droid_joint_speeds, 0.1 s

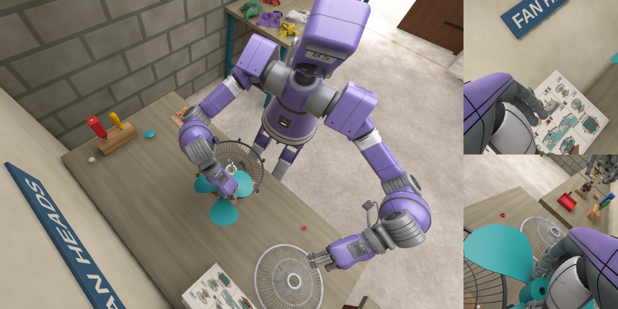R joints 70 23 -37 99 77 -96 -32, 456 -35 275, 1 -4 -100, 3 100 -4, 26, tips 15 25 124, 24 64 126, 6 68 125, -11 43 56. L joints 44 65 -2 107 86 -69 -13, 490 321 360, 24 -16 -96, -80 52 -29, 46, tips 15 -16 124, 24 -77 126, 6 -77 126, -10 -40 66. Torso joints 502. Base. Camera 718 99 1040, -46 -22 -86, -55 83 8

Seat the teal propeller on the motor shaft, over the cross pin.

[0.05, -0.06, -0.08, -0.03, 0.29, -0.23, -0.49, 0.88, 0.000, 0.000, 0.000, 0.000, 0.000, 0.000, 0.000, 0.000, 0.000, 0.000, 0.000, 0.000, 0.00, 0.00, 0.00, 0.00, 0.00, 0.00, 0.00, 0.52, 0.000, 0.000, 0.000, 0.000, 0.000, 0.000, 0.000, 0.000, 0.000, 0.000, 0.000, 0.000, 0.000, 0.000, 0.000, 0.00]
